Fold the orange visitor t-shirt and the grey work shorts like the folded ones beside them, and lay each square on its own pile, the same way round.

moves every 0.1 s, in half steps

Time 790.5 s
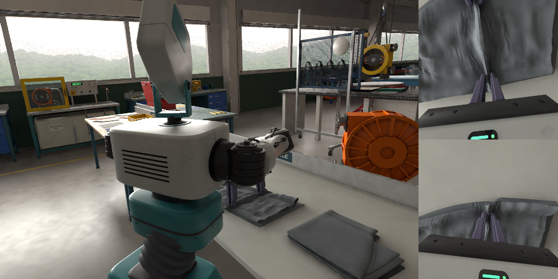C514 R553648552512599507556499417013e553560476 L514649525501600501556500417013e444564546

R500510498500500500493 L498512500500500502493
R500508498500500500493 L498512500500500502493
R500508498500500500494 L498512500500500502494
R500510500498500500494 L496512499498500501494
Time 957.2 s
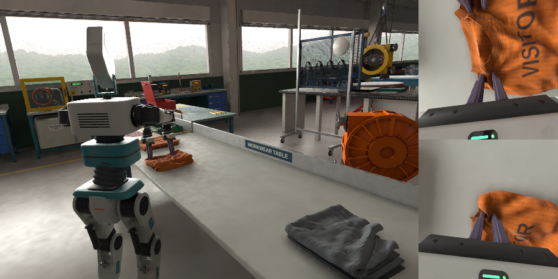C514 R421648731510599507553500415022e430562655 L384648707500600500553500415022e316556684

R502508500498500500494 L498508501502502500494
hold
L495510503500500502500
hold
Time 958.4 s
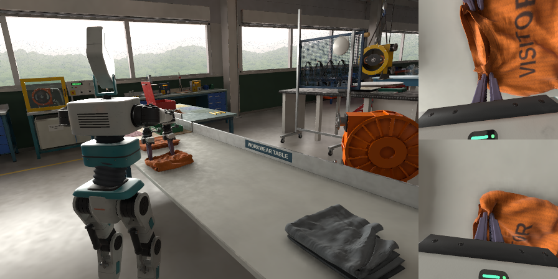C514 R421648731510599507553501415007e430563655 L384648707500600500553500415008e316556684

hold
hold
hold
L498510501
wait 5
L498508501
hold
L498510501
hold
R502510500
hold
R500508500
L498508501
hold
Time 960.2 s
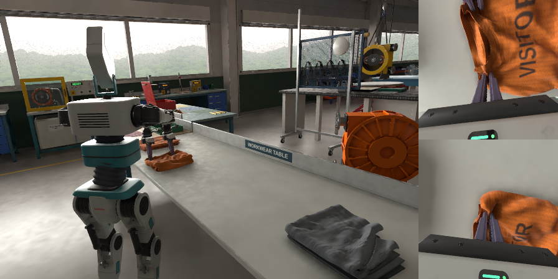C514 R421648731510599507553501415007e430563655 L384648707500600500553500415008e316556684

L498510501
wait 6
L498508501
hold
hold
L498510501
R500506500
hold
R502508500
hold
L498508501
hold
hold
L498510501
hold
hold
hold
hold
hold
L498508501
hold
L498510501
hold
hold
hold
hold
L498508501
hold
hold
hold
hold
R500502500 L498502501
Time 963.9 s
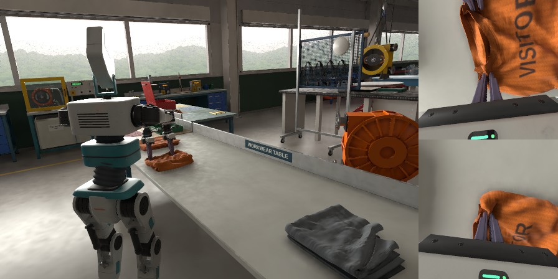C514 R421648731510599507553501415006e430563655 L384648707500600500553500415008e316556684

R500494498 L498496500
R502482499498500500500 L498482500
R503468497498500500490 L499468498
R501460494 L501460496
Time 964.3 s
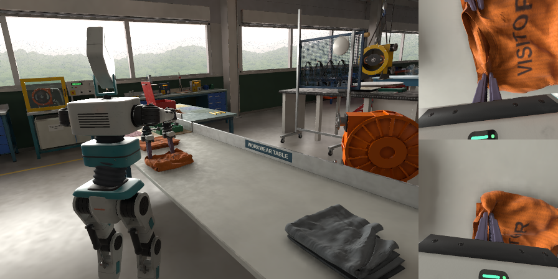C514 R422643730511599506553500415005e432560655 L383643707500600500553500415006e315554685

R504456493 L503458495
R504458491500500502500 L506458493500502502500
R507458489 L507458489
R507460487498500501500 L508458485
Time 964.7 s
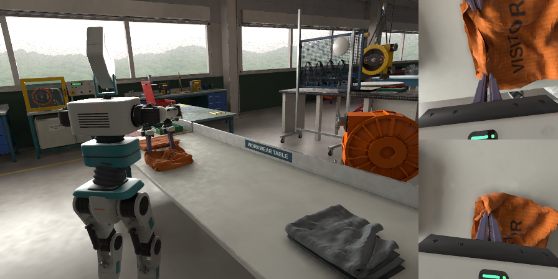C514 R423633728510599506553500415003e440554654 L385633705499600500552500415006e314549685

R509460486 L508460483
R510464484498500501500 L510464484
R510468484 L510468484
R507476487 L509478486500500500500e502482499
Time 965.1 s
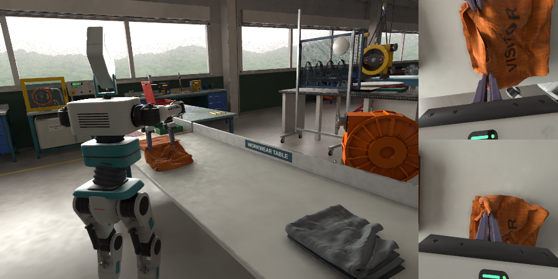C514 R425626725509599505553500415003e446550653 L387626701499600500552500415006e315545685

R504484491 L506486491e502484499
L503494497
hold
hold
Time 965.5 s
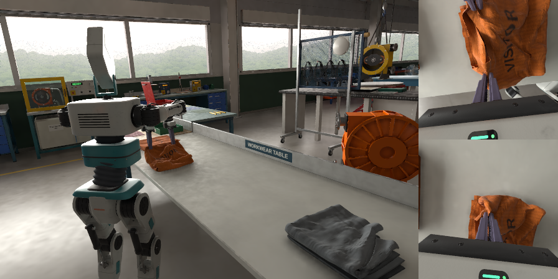C514 R425624724509599505553499415003e448549652 L387624700499600500552500415006e315543685

R500500500
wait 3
R500502502 L498506501
R497506503 L497512503
R495510505 L494520509
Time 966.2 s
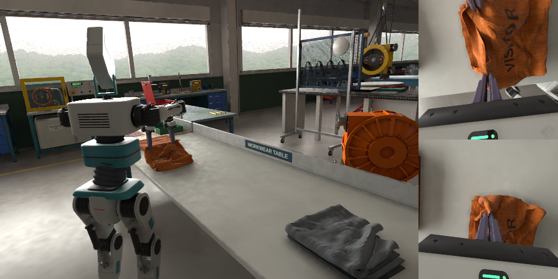C514 R425625724509599505553499415003e448549652 L387626701499600500552500415006e315544685

R492512506 L491528512
R492514508 L489534512
R492516508 L491534512
R490514508 L491534512
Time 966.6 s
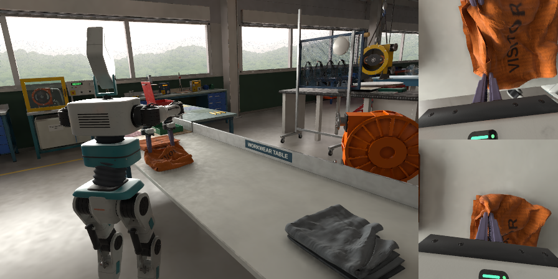C514 R423628726509599505553499415003e444551653 L385632703499600500552500415006e314548685

R491514510 L491534514
R491514510 L491532514
R492514508 L491532512
R495510505 L494524509
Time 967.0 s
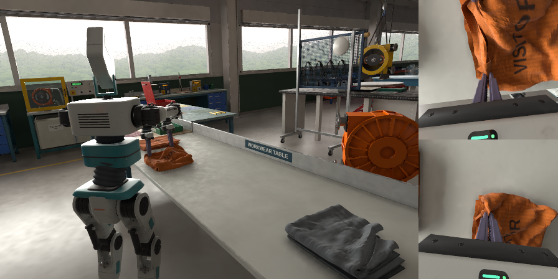C514 R421631728509599505553499415003e440553654 L383640706499600500552500415006e314552685

R497506503 L495514505500500500514
L497506503e500496500
hold
hold
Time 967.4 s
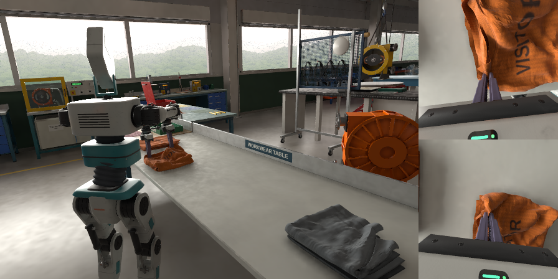C514 R421632728509599505553499415003e439553655 L382642707500600500552500415007e314553685

hold
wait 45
L500500500500500500514
hold
hold
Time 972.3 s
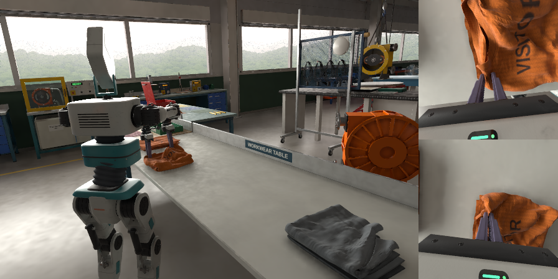C514 R421632728509599505553499415003e439553655 L382642707499600500552500415021e314553685

hold
L500500500500500500512
hold
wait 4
L501498502500500500488
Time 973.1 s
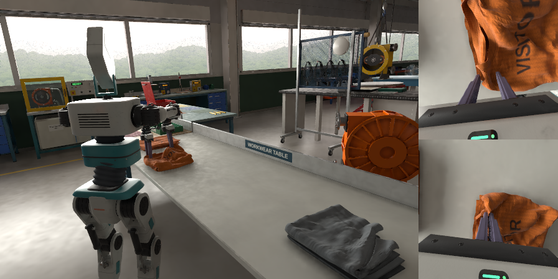C514 R421632728509599505553499415003e439553655 L382642707499600500552500415046e314553685

L503496505500500500476
hold
hold
L502500500
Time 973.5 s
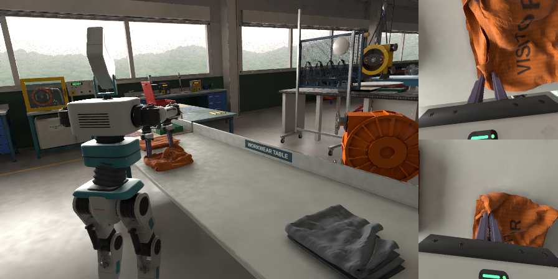C514 R421632728509599505553499415003e439553655 L383641708499600500552500415022e314552685

L502500500500500500478
L500500500
hold
hold
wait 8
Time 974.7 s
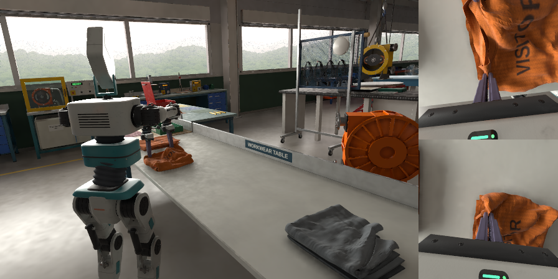C514 R421632728509599505553499415003e439553655 L383641708499600500552500415004e315552685

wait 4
R500498500 L500496498
R500496498 L503490497
R503492495 L506480493
R506490491 L509474488
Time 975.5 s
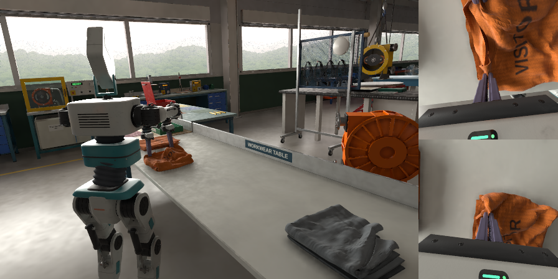C514 R421631728509599505553499415003e440553654 L383639707500600500552500415004e315551685

R508488492501500502500 L509470486
R506488491 L509468486
R506488491 L507468487500498500500
R506488491 L507468487
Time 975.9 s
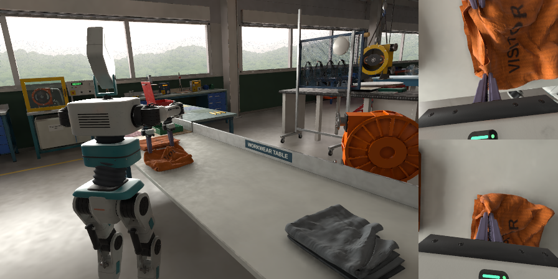C514 R423628726508599506553500415003e445551653 L385632704499600500553500415004e315548685

R506488493 L509470488
R504488493 L509472488
R505492495 L506480491
R503494497 L503486495500500498500
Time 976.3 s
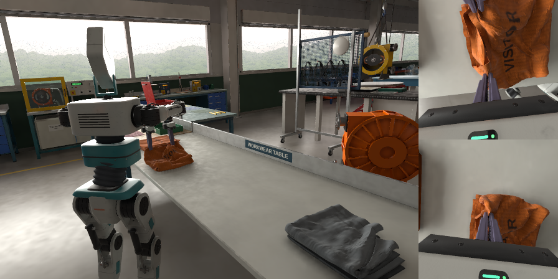C514 R424626724508599506553500415003e448549652 L387627702499600500553500415004e315545685

R500498498
L500498500
hold
hold
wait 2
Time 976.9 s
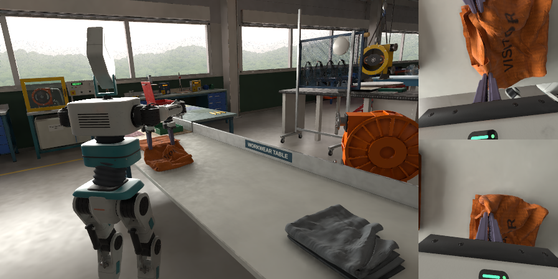C514 R424625724508600506553500415003e448549652 L387625701500600500553500415004e315545685

R503494495 L503494497e506490499
R506486491 L506488491
R509478486 L508478485
R510472482 L510472482
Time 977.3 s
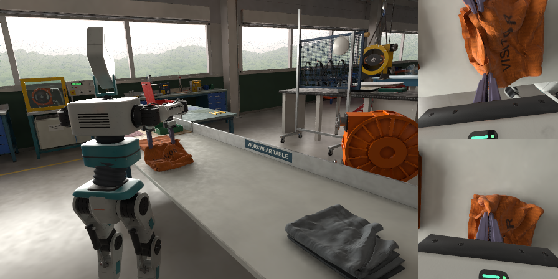C514 R425622722508599506553500415003e451548651 L388622699500600501553500415004e315542685

R511468480 L513468480
R513468478 L513468478
R513468478 L511468480
R511470480 L511470480
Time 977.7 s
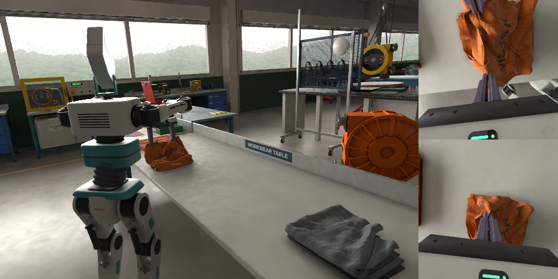C514 R428615717508599506553501415003e458544648 L391615695500600501553500415004e317539684

R509476486 L510476484498500501500
R507484489499500498500 L507484489
R503494495 L503492497
hold
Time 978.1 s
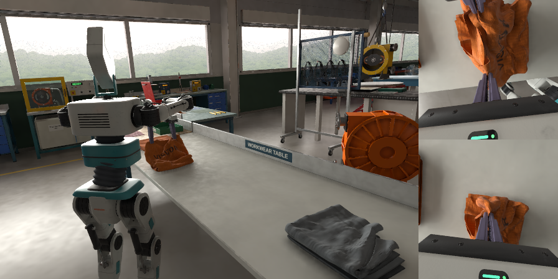C514 R429612715509599505553500415003e460542646 L392612693500600500553500415004e318537684

hold
hold
hold
hold
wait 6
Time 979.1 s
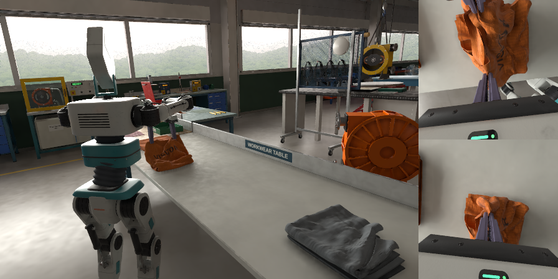C514 R429612715509599505553500415003e460542646 L392612693500600500553500415004e318537684

hold
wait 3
R497502503 L497504503
R492506508 L492510508
R487514513 L484518517
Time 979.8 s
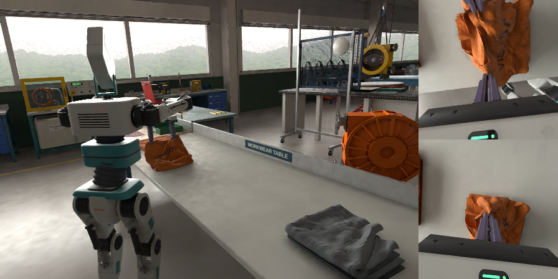C514 R428613717509599505553500415003e459542647 L391614694500600500553500415004e318538684

R481520518502500500500 L478524524
R480522522 L477528528
R480520524 L475530527e481510504
R478520524 L475530527e479510503
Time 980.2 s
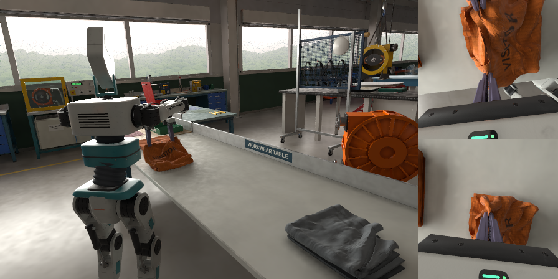C514 R424618721509599506553500415003e453545650 L386620700500600499553500415004e314541685

R478522524 L475528527e483508502
R480522524 L475528527502500500500e483512502
R481520520 L478526526
R486512515 L483520521
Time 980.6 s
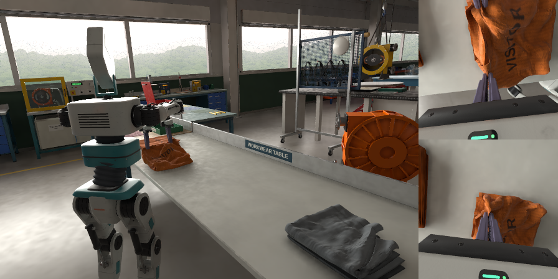C514 R419622726509599506553500415003e444548653 L381626705500600500553500415004e310544686

R491510510 L489514512500500500516
R497504505 L497506505
R498502501
hold
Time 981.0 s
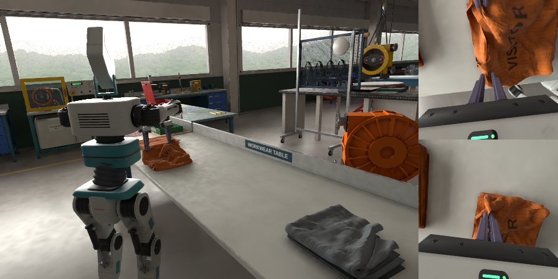C514 R419623727509599506553500415003e442549654 L380627706500600500553500415020e309545686

R500500500
hold
L500500500500500500520
hold
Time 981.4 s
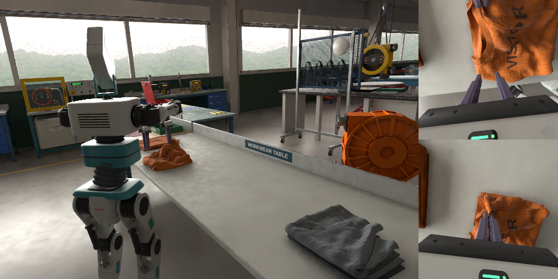C514 R419623727509599506553500415003e442549654 L380627706500600500553500415040e309545686

hold
hold
L500500500500500500520
hold
hold
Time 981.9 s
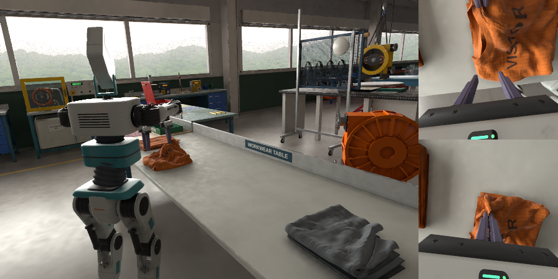C514 R419623727509599506553500415003e442549654 L380627706500600500553500415060e309545686

hold
R500498498 L498498500500500500510
R507494496 L498496500
R512488493 L498492500
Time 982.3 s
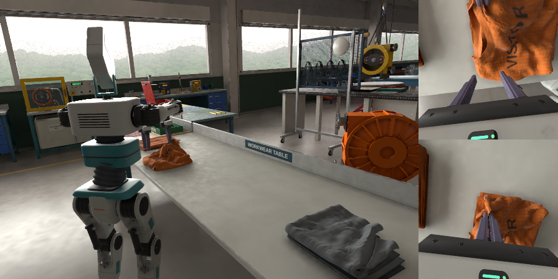C514 R420622726509599506553500415003e443548654 L380627706500600500553500415070e309545686

R517486490 L499492498
R515486489 L499492498
R515486489 L498492500
R515486489498500500500 L498490500
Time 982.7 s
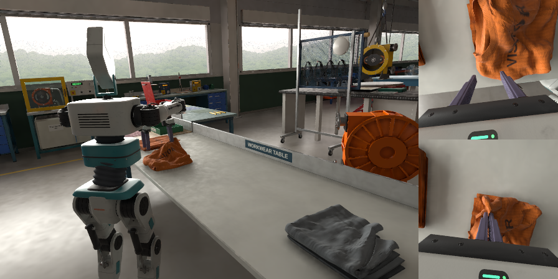C514 R423619724509599506553500415003e448546652 L379625706500600500553500415070e308544686

R517486490 L498490500
R515486489 L498492500
R510490494
L500498498
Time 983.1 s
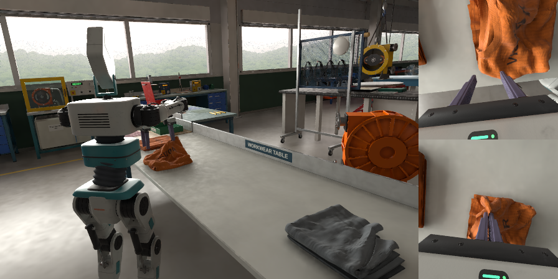C514 R426617722509599506553500415003e451545651 L379623706500600500553500415070e308543686

hold
hold
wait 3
R503498497 L502498499
R504496493 L503496497
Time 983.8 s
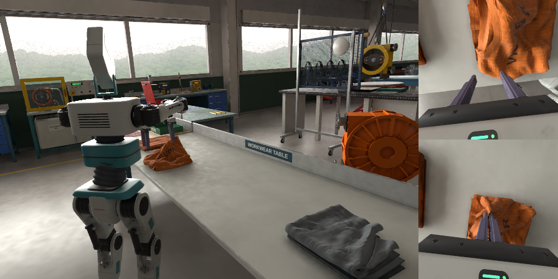C514 R426617722509599505553500415003e452545651 L379623706500600500553500415070e308543686

R509490486 L506492493
R513486480 L507490489
R518482475 L509488486
R519480472 L512486484
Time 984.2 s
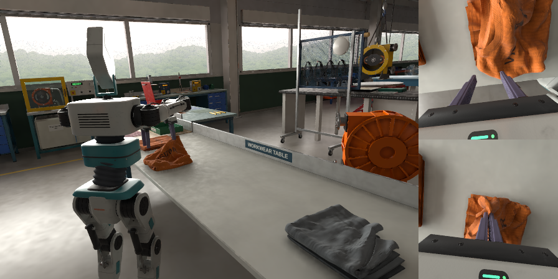C514 R429614718509599506553500415003e457543648 L381621703500600500553500415070e309542686

R519478472 L512484482
R519480472 L512484484
R519480472 L512486484
R519480472 L512486484
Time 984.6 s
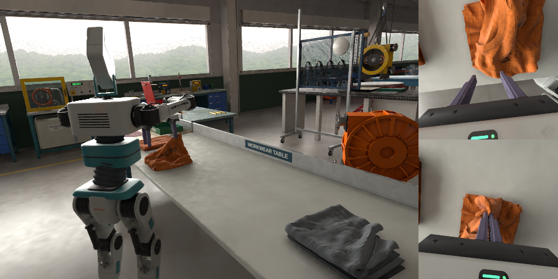C514 R433610712509599506553500415003e465540643 L383618700500600500553500415070e310540685

R519480472 L510486484
R519480472 L510486484
R517482473 L512486484e507486497
R516484477 L509488488
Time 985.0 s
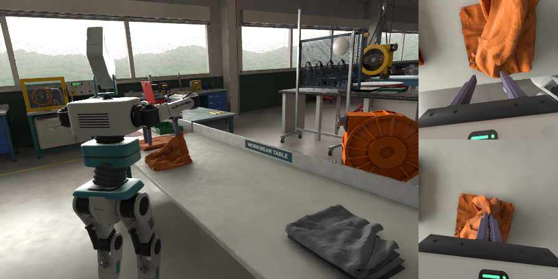C514 R437605706509599506553500415003e471538638 L386615696500600500553500415070e312538685

R512488484 L506492491
R506494491 L503496495
R503498497 L502498499
hold
